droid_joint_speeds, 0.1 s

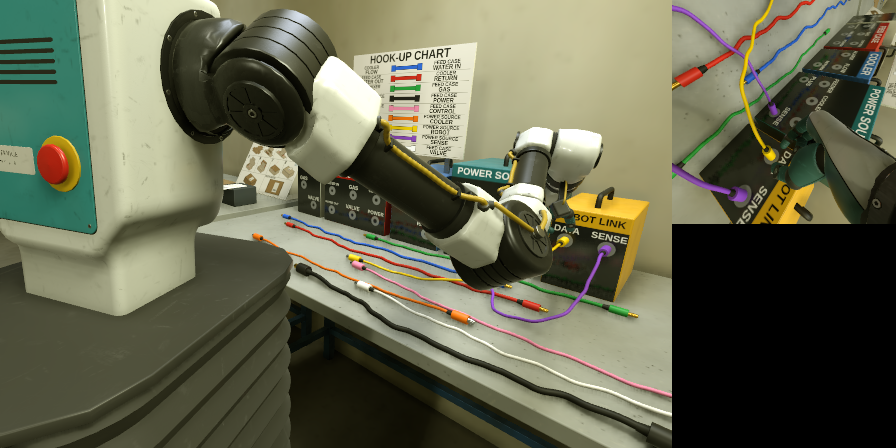R joints 37 43 79 46 -72 -90, 595 -561 154, 50 -58 -64, 50 80 -34, 13, tips 15 28 124, 15 67 125, 6 43 73, -10 41 63, -22 40 58. Torso joints 319. Base. Camera -317 -371 377, 91 32 -28, 34 -94 3

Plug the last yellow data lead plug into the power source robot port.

[-0.22, 0.17, 0.63, -0.30, -0.27, 0.90, 0.87, 0.000, 0.000, 0.000, 0.000, 0.000, 0.000, 0.000, 0.000, 0.000, 0.000, 0.000, 0.000, 0.000, 0.000, 0.000, 0.000, 0.000, 0.000, 0.00]
